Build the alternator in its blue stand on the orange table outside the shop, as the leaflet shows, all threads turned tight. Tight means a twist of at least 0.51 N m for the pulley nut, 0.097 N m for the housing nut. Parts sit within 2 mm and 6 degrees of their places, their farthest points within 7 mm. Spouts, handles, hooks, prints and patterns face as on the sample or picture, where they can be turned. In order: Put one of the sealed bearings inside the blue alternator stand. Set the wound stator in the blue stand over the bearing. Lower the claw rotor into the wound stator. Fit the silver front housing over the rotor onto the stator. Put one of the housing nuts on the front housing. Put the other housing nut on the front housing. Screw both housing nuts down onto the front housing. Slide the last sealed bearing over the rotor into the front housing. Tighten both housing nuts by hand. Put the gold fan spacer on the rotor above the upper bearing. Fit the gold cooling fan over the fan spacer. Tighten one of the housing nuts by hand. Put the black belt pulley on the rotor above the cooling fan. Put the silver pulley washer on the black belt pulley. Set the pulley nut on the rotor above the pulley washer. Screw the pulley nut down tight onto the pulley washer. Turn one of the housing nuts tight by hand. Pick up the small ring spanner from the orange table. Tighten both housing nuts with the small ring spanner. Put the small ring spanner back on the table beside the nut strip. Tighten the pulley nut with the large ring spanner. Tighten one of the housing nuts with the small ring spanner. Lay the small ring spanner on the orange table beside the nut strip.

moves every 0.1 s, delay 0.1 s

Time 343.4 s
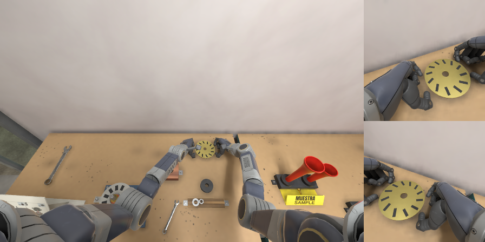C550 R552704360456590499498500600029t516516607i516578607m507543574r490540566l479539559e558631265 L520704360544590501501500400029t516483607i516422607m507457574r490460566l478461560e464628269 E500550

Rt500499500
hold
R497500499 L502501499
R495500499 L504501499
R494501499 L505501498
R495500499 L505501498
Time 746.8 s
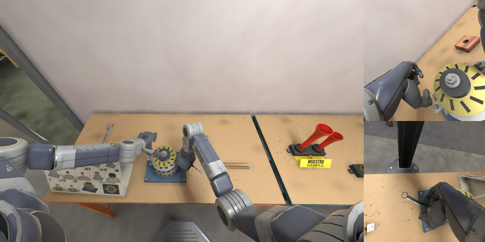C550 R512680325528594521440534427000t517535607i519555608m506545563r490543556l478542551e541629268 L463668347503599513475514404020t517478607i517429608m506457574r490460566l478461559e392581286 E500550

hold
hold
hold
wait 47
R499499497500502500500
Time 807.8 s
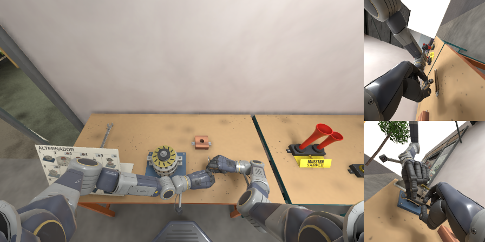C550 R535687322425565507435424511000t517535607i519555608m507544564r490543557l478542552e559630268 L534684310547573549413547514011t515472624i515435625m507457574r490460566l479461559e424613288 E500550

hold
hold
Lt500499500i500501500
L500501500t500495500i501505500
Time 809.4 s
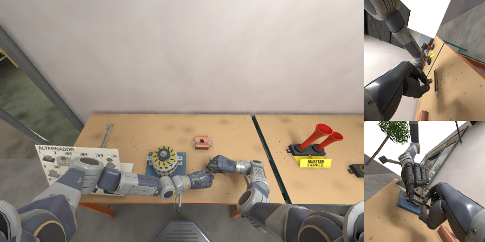C550 R535687322425565507435424511001t517534607i519555608m507545563r490543556l478542551e559630268 L534686311547573549413547514000t515461624i517448625m507457572r490460564l479461557e425613289 E500550

Li504522490m500500497r500500497
Rt501505497i500496498 Lt503479491m500500497l501499498
Rt500502499i500499500 Lm500500497r500500497l500499498
Rt500499500i500501500
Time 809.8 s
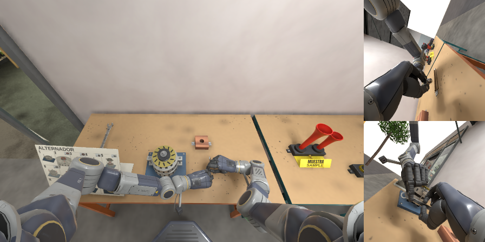C550 R535687322425565507435424511001t517534607i519554607m507545563r490543556l478542551e559630268 L534686311547573549413547514000t515460624i517448626m507457568r491460561l479460555e425613289 E500550

Rt500498500i500503500 Lm500500497r499500497l500500498
Rt500496500i500504500
Rt500496500i499505500 Lm500500497r500499498l500499498
R500499499t500492501i499509500m500499505r500498503l501499504
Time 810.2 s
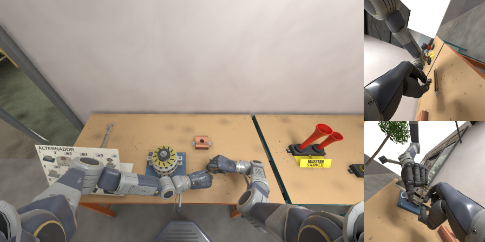C550 R535687322425565507435424511006t517531607i519558607m507545563r490543556l478542551e559630268 L534686311547573549413547514000t515460624i517448626m507457565r490460558l479460552e425613289 E500550

R505495498t500495500i499508500m500498507r500499503l501499503
R511490498t500498499m500498508r500498506l501498506 Lm500498499r499499499
R514488498t500502498m500500506r500499505l500499503
R515490498500501499500t500502499r500500504l500500503
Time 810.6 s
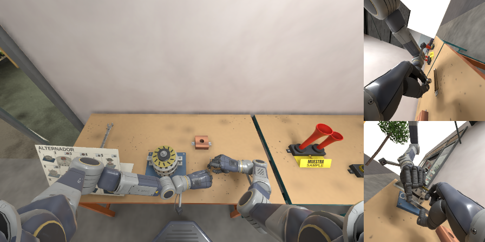C550 R538684322425565507435424511014t517525607i518566608m507543571r490541562l479539556e559630268 L534686311547573549413547514000t515460624i517448626m507455563r490459556l478459551e425613289 E500550

R513493498499502497500m500500502r500500502l500500502 Lt504479491r500498499
R512495498498504495500r500500502
R513496499497507491500
R516497499497510488500l501500501
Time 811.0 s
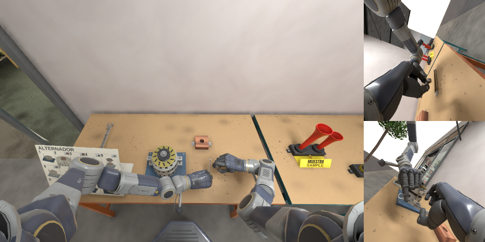C550 R544682322429570509432429516013t517527606i518567608m507543574r490541565l478539558e558631265 L534686311547573549413547514000t515460624i517448626m507455563r490457556l478459551e425613288 E500550

R518499499497510487500
R519500500497510487500r500499501
R519500501496511486500
R519500500496511486500
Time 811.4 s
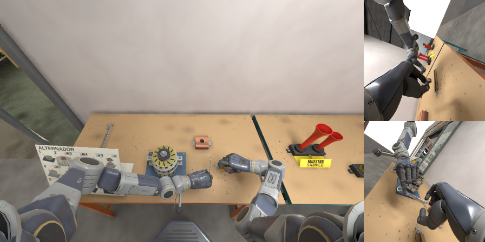C550 R553682322446583515423444530013t517527606i518567608m507543574r490540566l479539559e555633258 L534686311547573549413547514000t515460624i517448626m507455563r490457556l478459551e425613289 E500550

R518500500497510487500
R517500500497509488500
R514500500497508490500
R509499500499506493500
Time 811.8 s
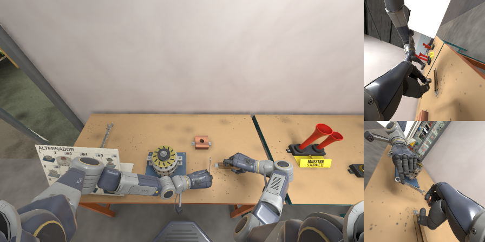C550 R562683323466592517419462545013t517527606i518567608m507543574r490540566l479539559e553634251 L534686311547573549413547514000t515460624i517448626m507455563r490457556l478459551e425613289 E500550

R504499500500503496500
hold
hold
hold
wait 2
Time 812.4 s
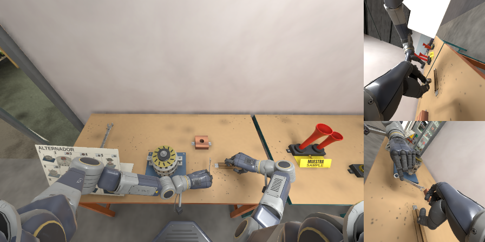C550 R564683323471594518419466548013t517527606i518567608m507543574r490540566l479539559e552634249 L534686311547573549413547514000t515460624i517448626m507455563r490457556l478459551e425613289 E500550

R499500498
hold
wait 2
L497501500502502504500
L494504500504505508500
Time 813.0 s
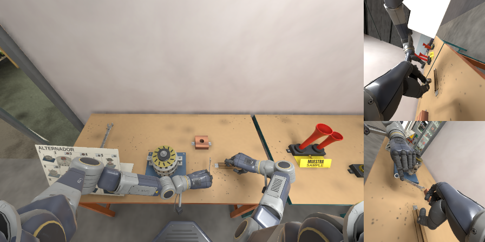C550 R564683323471594518419466548013t517527606i518567608m507543574r490540566l479539559e552635249 L534686311547573549413547514000t515460624i517448626m507455563r490457556l478459551e425613289 E500550

L492505500507507511500
L491506500508509513500
L490507500508509515500
L489507500508509515500
